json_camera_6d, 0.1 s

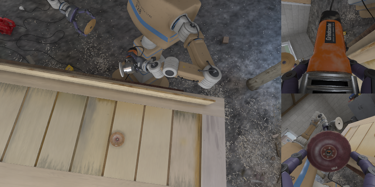R -285 -375 1124, 81 59 -2, -53 73 43, 93, tips 0 -54 146, 0 56 147. L -61 -191 1170, -61 -31 73, 27 78 56, 51, tips 0 36 145, 0 -31 147. Camera 2216, 10 -37 -93
{"right": {"position": [-0.285, -0.375, 1.124], "rotation": [-0.270, 0.337, -0.902, -0.528, 0.731, 0.431], "gripper": 0.093, "thumb": [0.000, -0.054, 0.146], "index": [0.000, 0.056, 0.147]}, "left": {"position": [-0.061, -0.191, 1.170], "rotation": [0.744, -0.539, 0.395, 0.269, 0.783, 0.561], "gripper": 0.051, "thumb": [0.000, 0.036, 0.145], "index": [0.000, -0.031, 0.147]}}

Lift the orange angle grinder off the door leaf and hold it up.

{"right": {"position": [-0.285, -0.376, 1.124], "rotation": [-0.270, 0.337, -0.902, -0.528, 0.731, 0.431], "gripper": 0.078, "thumb": [0.000, -0.044, 0.146], "index": [0.000, 0.040, 0.148]}, "left": {"position": [-0.069, -0.206, 1.170], "rotation": [0.799, -0.398, 0.452, 0.126, 0.845, 0.520], "gripper": 0.036, "thumb": [0.000, 0.000, 0.132], "index": [0.000, 0.019, 0.120]}}
